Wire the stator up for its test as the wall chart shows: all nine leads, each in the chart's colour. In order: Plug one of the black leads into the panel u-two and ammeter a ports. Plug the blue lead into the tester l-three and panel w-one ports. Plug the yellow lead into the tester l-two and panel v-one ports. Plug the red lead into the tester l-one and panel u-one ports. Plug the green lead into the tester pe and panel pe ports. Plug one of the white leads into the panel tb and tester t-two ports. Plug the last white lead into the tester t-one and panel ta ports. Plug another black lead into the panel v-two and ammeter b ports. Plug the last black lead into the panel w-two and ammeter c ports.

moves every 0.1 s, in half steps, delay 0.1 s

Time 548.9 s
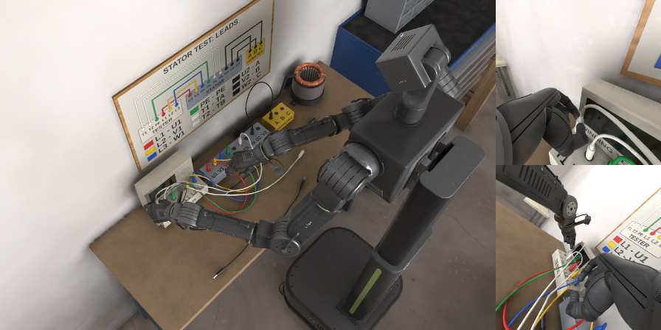C558 R491850459464593495409464480011t514523591i514556592m506536562r492534556l482533550e594822501 L426858439480569569596500528002t514471591i516452592m506462553r492464547l482465543e531830396

L503520500
L503518500
L502514499
L503512500
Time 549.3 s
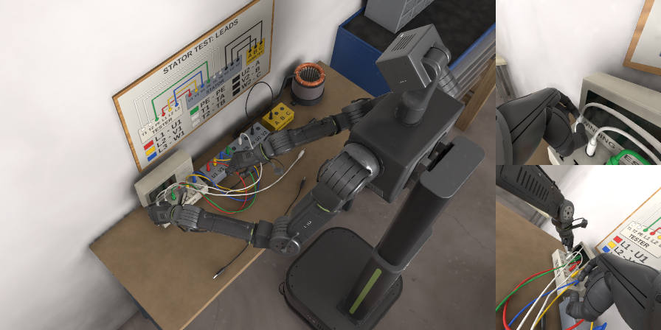C558 R491850459464593495409464480011t514523591i514556592m506536562r492534556l482533550e594822501 L426862439480569569596500528002t514471591i516452592m506462553r492464547l482465543e530830396

L503512500
L503510500
hold
hold
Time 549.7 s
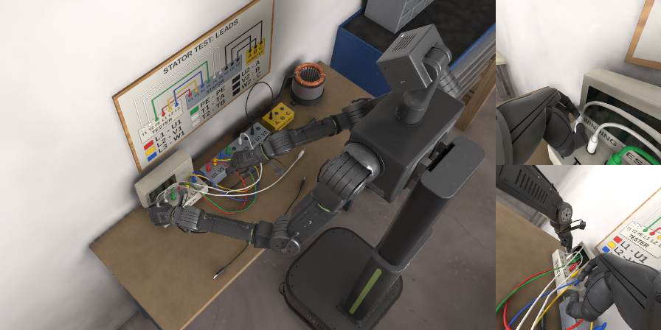C558 R491849459464593495409464480011t514523591i514556592m506536562r492534556l482533550e594822501 L426864439480569569596501528002t514471591i516452592m506462553r492464547l482465543e530830396

hold
hold
hold
hold
L502504499
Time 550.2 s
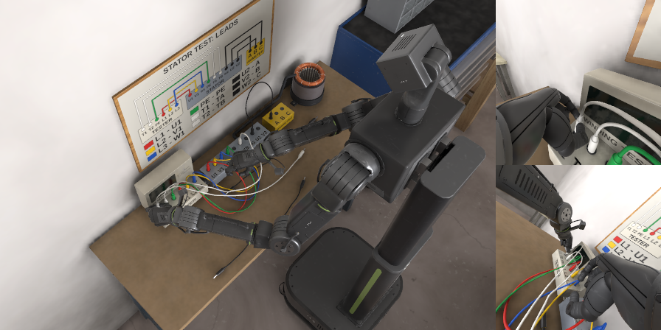C558 R491849459464593495409464480011t514523591i514556592m506536562r492534556l482533550e594822501 L426864439480569569596501528002t514471591i516452592m506462553r492464547l482465543e530830396

L502506496
L502510496
L502512499
L503512500
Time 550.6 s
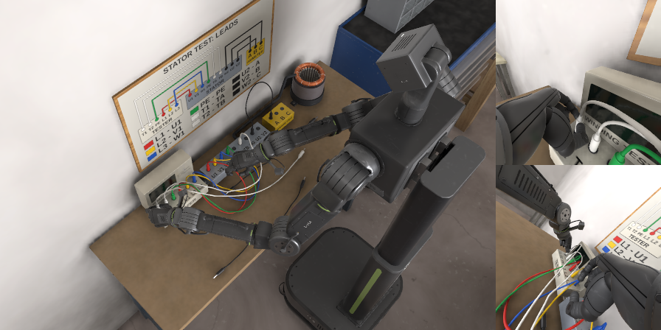C558 R491850460464593495409464480011t514523591i514556592m506536562r492534556l482533550e594822501 L426865438480569569596500528002t514471591i516452592m506462553r492464547l482465543e530830396

L504514499
L504518499
L503520498
L503522498
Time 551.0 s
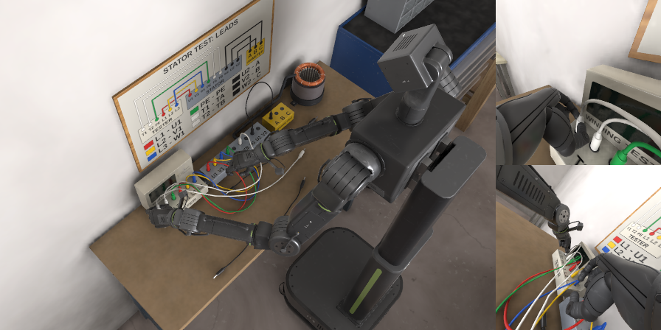C558 R491849459464593495409464480011t514523591i514556592m506536562r492534556l482533550e594822501 L426866438479569569596501528002t516472591i516452591m506462553r492464547l482465543e530829396

L503524498
L505518496t501477484i504521483
hold
L504516499t501477483
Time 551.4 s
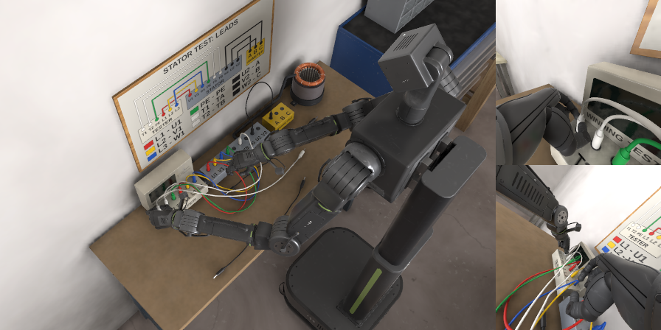C558 R491849460464593494409464480011t514523591i514556592m506536562r492534556l482533550e594822501 L426867438479569569596501528002t517472591i516452591m506462553r492464547l482465543e529829396

hold
hold
R519498511509504498500t500501500i500498500e508500514 L503506500t500479487i503519487
R536496523515510496500t500501499i500498499e518502527 L502498499t499491495i501509495
R547496532522514496500t501506497i501494497m500500499r500500498l500500498e526506528 L500496500t500501500i500500501
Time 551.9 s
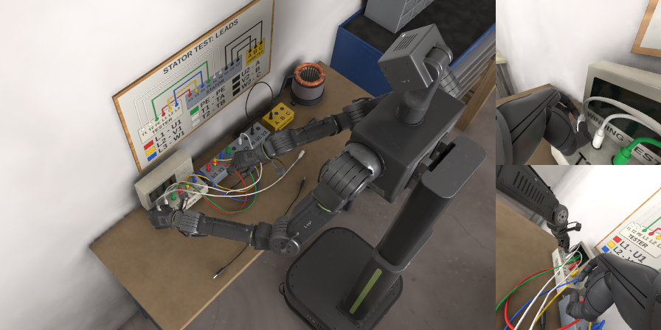C558 R492849460464593496409464480011t514523591i514556592m506536562r492534556l482533550e595822502 L426868438479569569596501528002t518472591i516452591m506462553r492464547l482465543e530829396

R551496534522516496500t500500499i500499499m499500500r499500500l501500500e529510521 Li500499500
R554498534522516496500t501504499i501496499m500500499r500500499l500500499 L503496500t500502500i500497500
R554498534522516496500t500498502i499502502m500500501r500500501l500500501 L504492499t500502500i500496500
R554498534524516494500t500499501 L507480492t500503500i500496500
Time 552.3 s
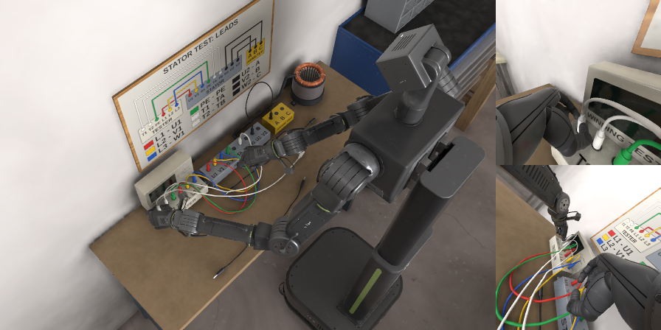C558 R500849466467594511406469484006t514526589i515552590m505536562r491534555l482533550e600824506 L426867437480570569596500528005t519474591i516452591m506462553r492464547l482465543e530829396

R554498534524516494500 L508462484
R554498534524516494500i500501500 L512438476t499501500i500497500m500501503r500501502l500501502
R554498534524516494500e530514500 L514416472500504500500t497499500i499498500m500501506r500501503l500501504
R554498534524516494500 L524400472500510500500m500501506r500503504
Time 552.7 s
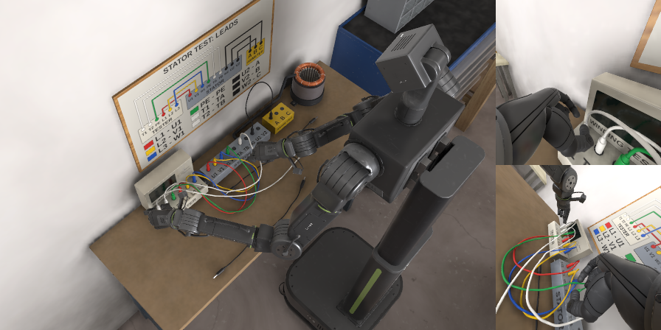C558 R511848474472592529404474490008t514525590i515554592m505536562r492534555l482533550e605826507 L427860434480570569596500528009t518477591i516447591m506463555r492465548l482466544e531830393

R554502534522516493500 L537396479501518502500m500500505r500501505
R554506534522516493500e532514493 L564414498501522502500t499499500m500500504l500500501
R554510534521516491500e539518482 L590440519500524500500r500499503l500500501
R553516532520514490500e544524471 L609468537502520499500t499500500r500500502l500500501
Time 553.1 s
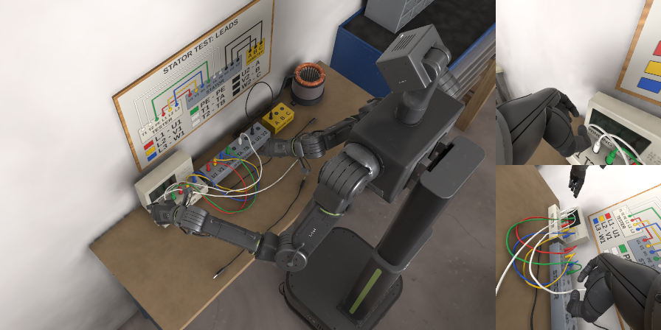C558 R519848479478588542403478495008t514525590i515554592m505536562r492534555l482533550e611828507 L433845431485570570598501520008t516476591i515446591m506463561r492466553l482466547e534829385

R550522532517514489500e548526460 L615484545502518499500l500500501
R546526530517512489500e550526456 L618492548502516499500l500500501
R545530529514512489500e548522458 L618494548502516499500l501501502
R544532527514512489500e543518461 L616494549502516499500
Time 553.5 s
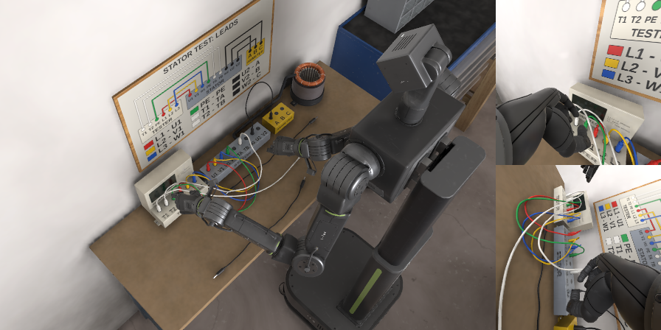C558 R529852486488584554401485502008t514525590i515554592m505536562r492534555l482533550e620832501 L455840439494570571600501508008t515476591i515446591m506463562r492466555l482466548e546832381

R544532527513512487500e540514467 L615498550502516499500e569502487
R544530527514512489500e538510468 L607510554500516500500e559494475
R544530527513512490500e539510465 L600524557502514499500e552492475
R542530525513510490500e537508463 L585542558502512499500e538492478
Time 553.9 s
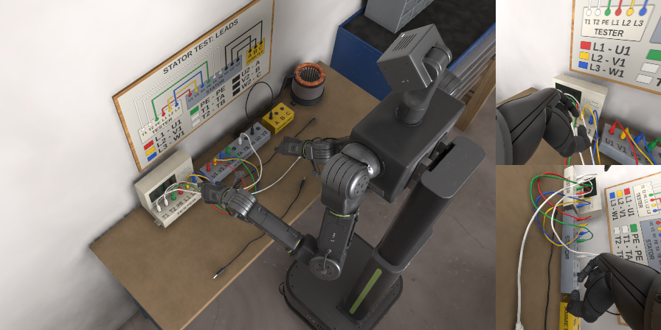C558 R536858491497580560401491507008t514525590i515554592m505536562r492534555l482533550e627835495 L473840447499570572600501501008t515476591i515446591m506463562r492466555l482467550e559833379

R542532525511510489500e536508462 L574556559502510499500e527492482
R542532525513510487500e533506462 L565564558500510500500e518496491
R540530525511510489500e532504463 L558562556500508500500e514498499
R528520516509508493500 L541542539e508500501
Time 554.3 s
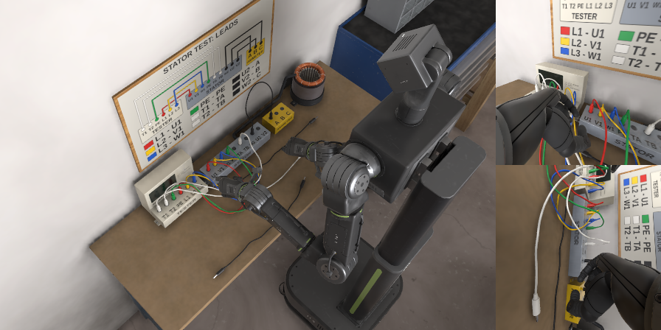C558 R545864496508575566401498514008t514525590i515554592m505536562r492534555l482533550e634837488 L488851459504570572600500494008t515476591i515446591m506463562r492466555l482467550e565831377

Le502498499
hold
hold
hold
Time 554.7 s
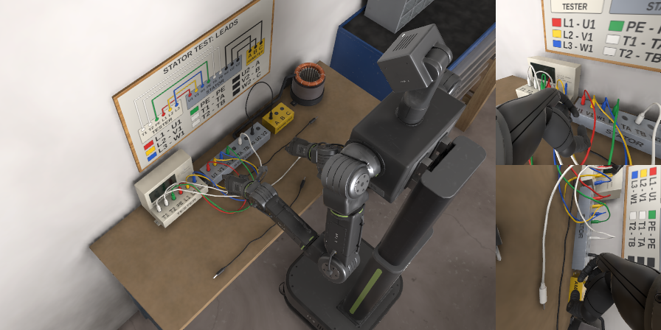C558 R547866498512572568401500517008t514525590i515554592m505536562r492534555l482533550e637837485 L492855463505570572600500492008t515476591i515446591m506463562r492466555l482467550e567831377

R506512505500510503500t500499500i500501500e502502476
R512526509501522504500e502502453
R516536511501528504500e499500437
R516538511502530506500e497498437
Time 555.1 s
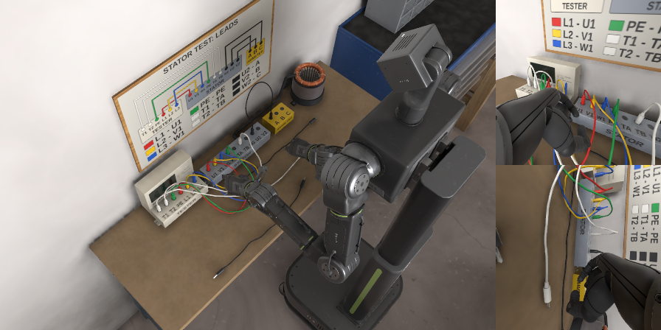C558 R548869499516572567403499525009t514524590i515555592m505536562r492534555l482533550e637837482 L492855463505570572600500492008t515476591i515446591m506463562r492466555l482467550e566831377

R516538511502530506500e492496441
R515534509502528506500e489496456
R509522505502518503500
R505510504
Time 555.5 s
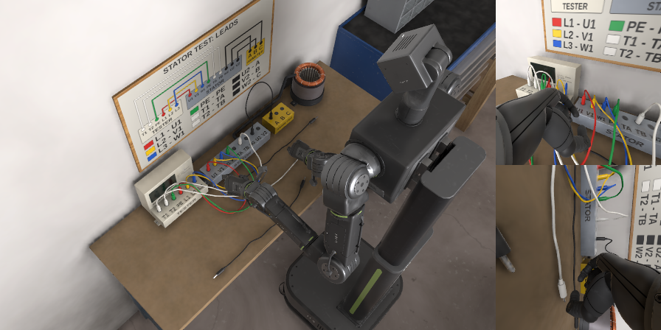C558 R551875501525573564409495542009t514524590i515555592m505536562r492534555l482533550e636836471 L491855462505569572600500492008t515476591i515446591m506463562r492466555l482467550e566831377

R504502502500502500500
R503500500
hold
R502502499
R500514500
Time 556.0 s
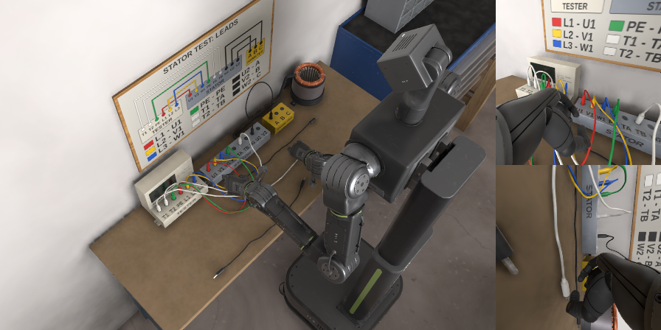C558 R551876501527572564410495543009t514524590i515555592m505536562r492534555l482533550e635836470 L491855462505569572600500492008t515476591i515446591m506463562r492466555l482467550e566831377

R501526502
R503532500
R503528500498500501500
R503518500
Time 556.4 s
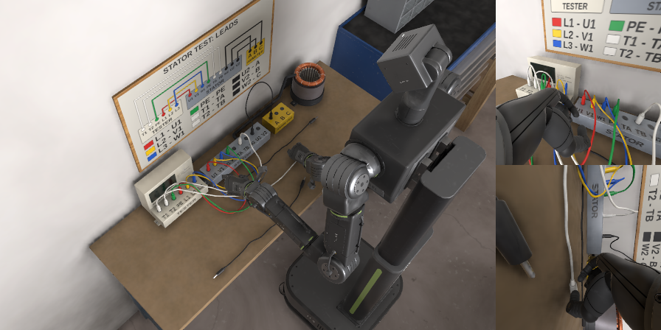C558 R551881501527572564410495543009t514524590i515555592m505536562r492534555l482533550e635836471 L491855462505570572600500492008t515476591i515446591m506463562r492466555l482467550e566831377

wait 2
R501502502 L503500500
Rt502499501
hold
R501500502
R501498502t503499501
hold
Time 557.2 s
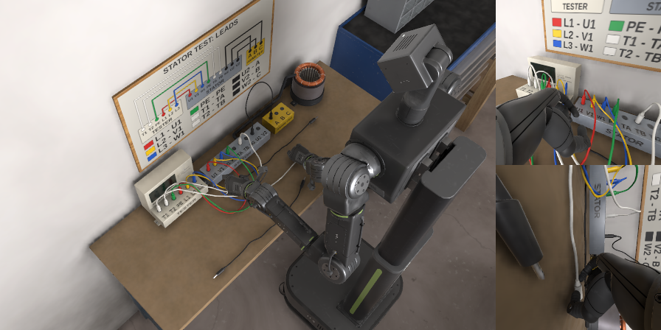C558 R551882501526573563410495543009t513524590i515555591m505536562r492534555l482533550e634836471 L492855462505569572600500492008t515476591i515446591m506463562r492466555l482467550e567831377

Rt503499501
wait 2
Rt501505500i500495500
Rt500505500
Ri500495500
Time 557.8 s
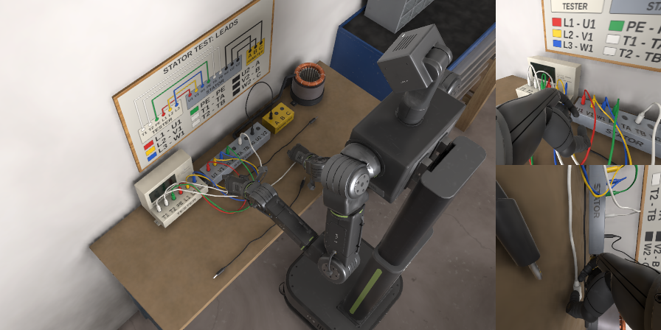C558 R551882501526573563410495543010t514524590i515555592m505536562r492534555l482533550e634836471 L492855462505569572600500492008t515476591i515446591m506463562r492466555l482467550e567831377

Ri501495500
Rt501500500i501495500
Rt501502498i501496497
R503500500t502511493i503488491m500500498r500500498l501500498
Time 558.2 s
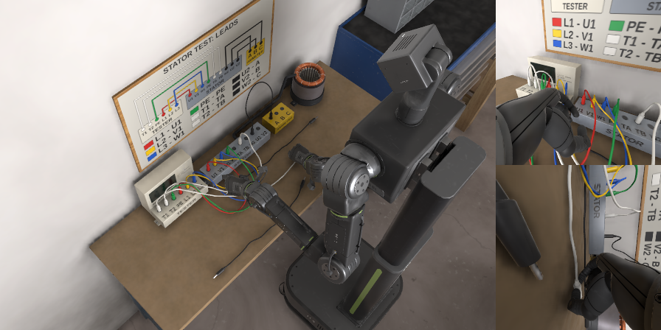C558 R551882501526573563410495543003t514527591i515549592m505536562r492534555l482533550e634836471 L492855462505569572600500492008t515476591i515446591m506463562r492466555l482467550e567831377

Rt503520487i504482485m500500497
Rt502517490i503485490r500500497
Rt501512494i502490494m500500497l501500498
R503494500t501509496i501492496m500500497r500500498
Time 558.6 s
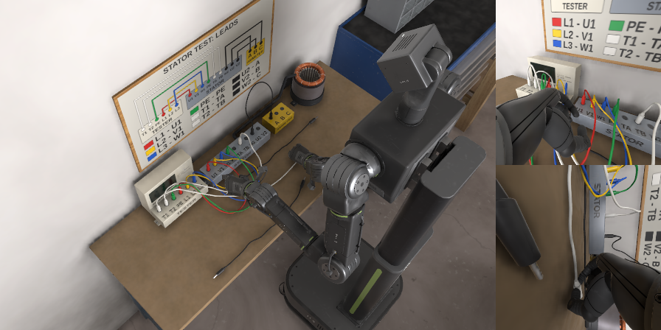C558 R551882501526573563410495543002t514527590i516548591m506536560r492534554l482533549e634836471 L492855462505570572600500492008t515476591i515446591m506463562r492466555l482467550e567831377

R503486500r500500498l500500498
R499476498m500500497r500500498l500500498
R496468495t502512495i502489495r500500498e497500502
R495468494e495500506
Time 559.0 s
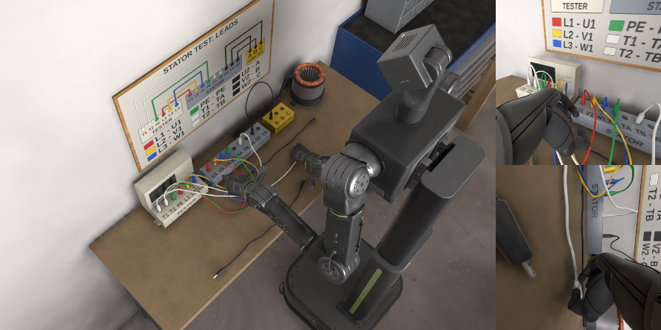C558 R551880501526573563410495543002t514528590i515548591m506536557r492533551l482533546e635836470 L492855462505569572600500492008t515476591i515446591m506463562r492466555l482467550e567831377

Rm500500498r500500498l500501498e496502508
hold
hold
Ri500489493m500501499r500501499l500501499
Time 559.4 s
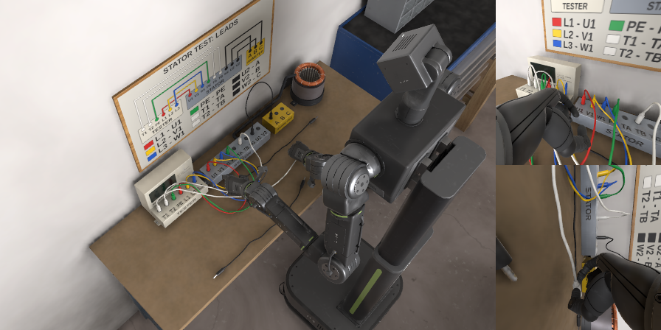C558 R550876500526573563410495543002t514528590i517548592m506537554r492533549l482534544e634837471 L492855462506569572600500492008t515476591i515446591m506463562r492466555l482467550e567831377

hold
R496480498499494506500e508498494
R483446498495482514500t503509495i497491494r499501499e520500500
R474418500492472522500t504508496
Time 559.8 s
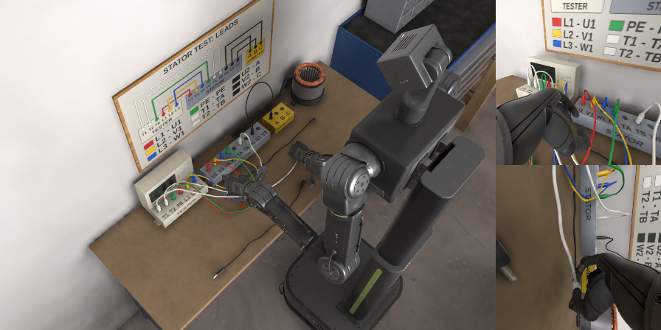C558 R550876500526573563410495543000t513529590i521546592m506537553r492534548l482535543e635837471 L492855462505569572600500492008t515476591i515446591m506463562r492466555l482467550e567831377

R470404500491468525500t504509496i496491494
R470402500490466526500t504510495i495489493r500501499
R467402500490466526500t505512493i497488491
R463406501487466525500t505514492i500486490
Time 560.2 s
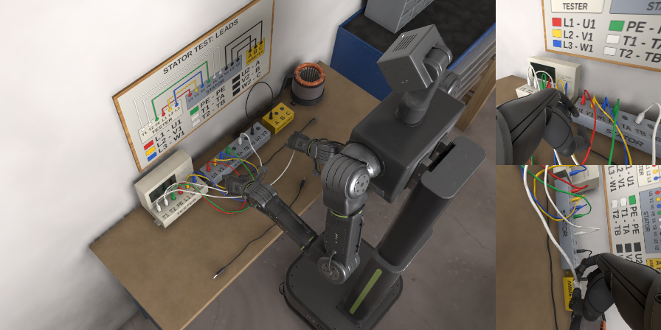C558 R544859500503579562405484526001t513529590i519547592m506537553r491535547l482535543e639837474 L492855462506569572600500492008t515476591i515446591m506463562r492466555l482467550e567831377

R457414500483468523500t505516490i502485489r500501500
R450428501476472521500t503518489
R443440501469476519500t501518489e457496559
R437452503465478517500i503485491e449492578
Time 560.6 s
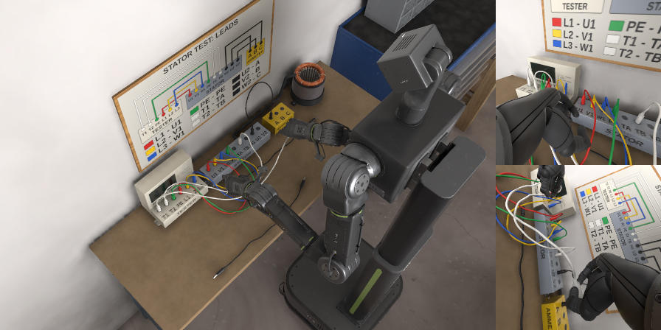C558 R535844499480584551405472509002t518528590i516547591m506537553r492536547l482535543e637837482 L492855462505569572600500492008t515476591i515446591m506463562r492466555l482467550e567831377

R434462503463480514500e445484596
R435470505461482512500e444476601
R434474503460482511500e446468600
R434476503459484509500e448462596
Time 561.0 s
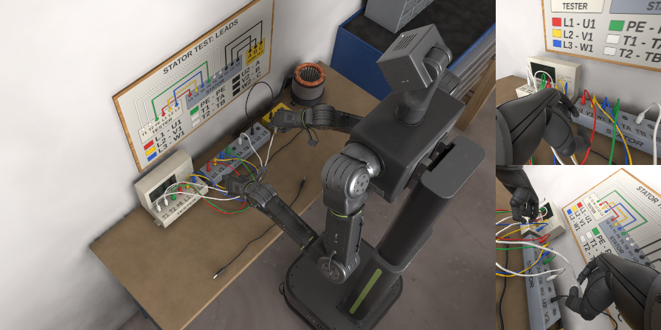C558 R523837499467590529407464504001t518528590i516547591m506537553r492536547l482535543e627835497 L492855462505570572600500492008t515476591i515446591m506463562r492466555l482467550e567831377

R436478502459484509500e450458586
R440480504458486507500e453460570
R441486502457488503500e454460555
R446490502456492499500e455464540
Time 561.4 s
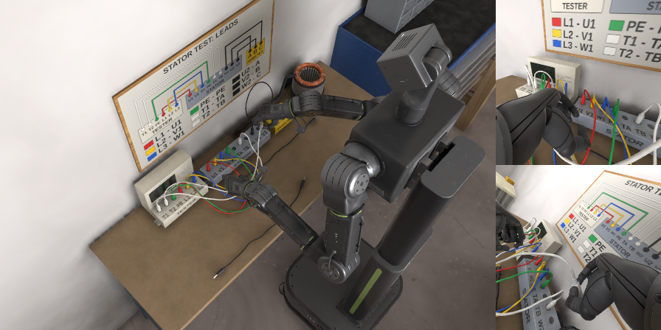C558 R510833498461592502408461505001t518528591i516547591m506537553r492536547l482535543e618828512 L492855463505570572600500492008t515476591i515446591m506463562r492466555l482467550e567831377

R450496501455496494500t499517489e456470524
R456500501455498491500
R462504499457500490500
R465508497457502487500
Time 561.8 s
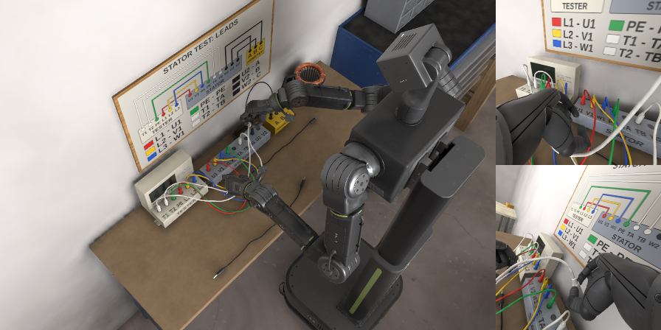C558 R501832498463590476407465511001t518528590i516547591m506537553r492536547l482535543e609822518 L492855462505570572600500492008t515476591i515446591m506463562r492466555l482467550e567831376

R468512497459502486500
R469518499459502483500
R470528500461502482500
R471544502464504483500
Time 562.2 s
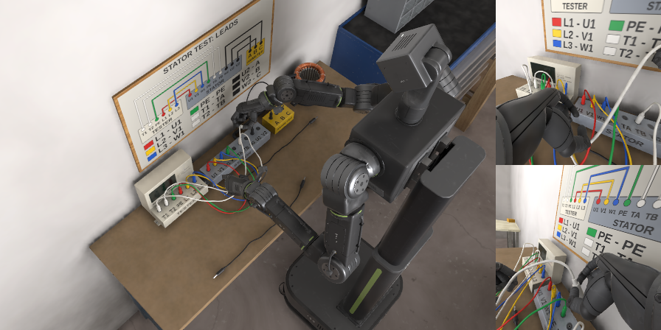C558 R494834497471583453405478520001t517528591i516547592m506537553r492536547l482535543e602819517 L492855462505570572600500492008t515476591i515446591m506463562r492466555l482467550e567831376

R475562507467504483500
R480576510471502485500
R486584511477502487500e467484487
R492582509485502491500e471480495
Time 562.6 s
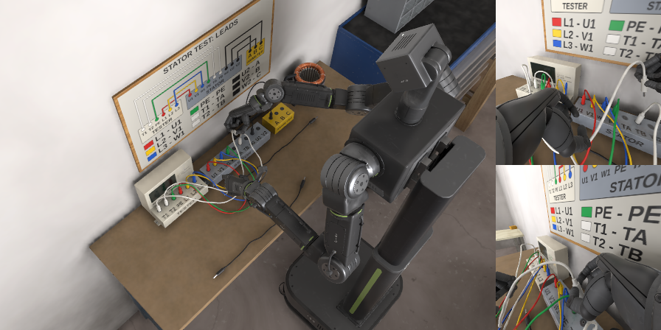C558 R489844497479574436403493524001t517528590i516547592m506537553r492536547l482535543e595817513 L492855462505570572600500492008t515476591i515446591m506463562r492466555l482467550e567831376

R496574508492502493500e473480498
R499554506t499517489i503484489e479486496
R502530503t500516491i503484490e489492496
Rt499512494i502488493m500501499l500501499
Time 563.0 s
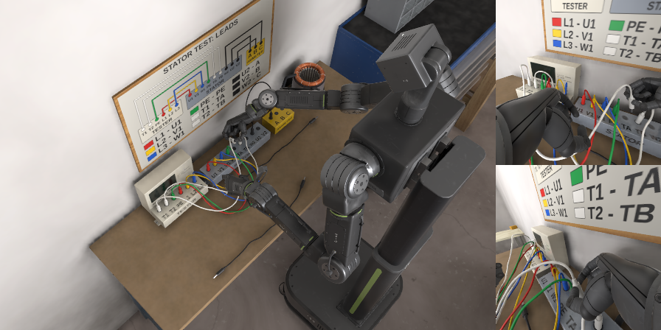C558 R488858498482569430403500525001t517528590i516547592m506537553r492536547l482535543e590814512 L492855462505570572600500492008t515476591i515446591m506463562r492466555l482467550e567831376

Rt499509496i502491495
hold
hold
hold
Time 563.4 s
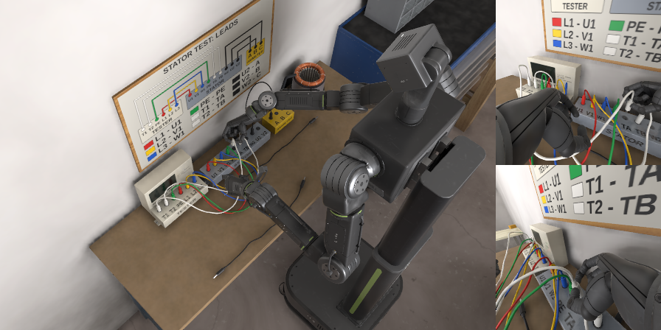C558 R488859498482570431403500525002t515528591i520547592m506538552r492536547l482536542e590814512 L492855462505569572600500492008t515476591i515446591m506463562r492466555l482467550e567831376

hold
R503496500
hold
hold
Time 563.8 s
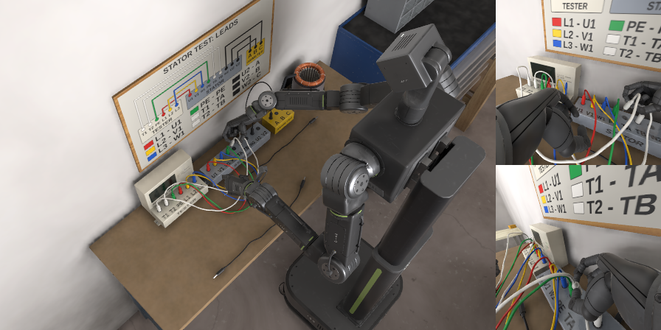C558 R488859498482570431403500525001t514529590i521546592m506538552r492536547l482536542e590814512 L492855462505569572600500492008t515476591i515446591m506463562r492466555l482467550e567831376

R503498500
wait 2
R511506501
R518512504
R521518504
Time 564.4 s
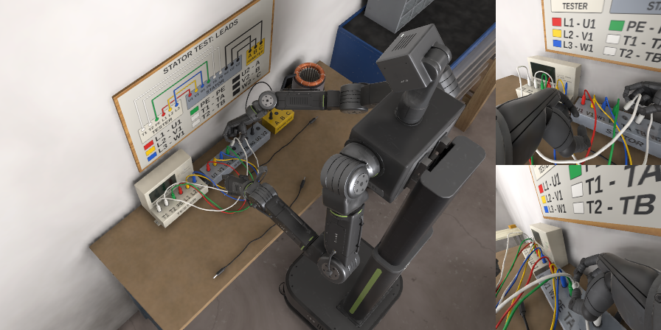C558 R488859499482570431403500525001t514529590i521546592m506538552r492536547l482536542e590814512 L492855462506569572600500492008t515476591i515446591m506463562r492466555l482467550e567831376

R517518502
R511518501
R506518501
hold
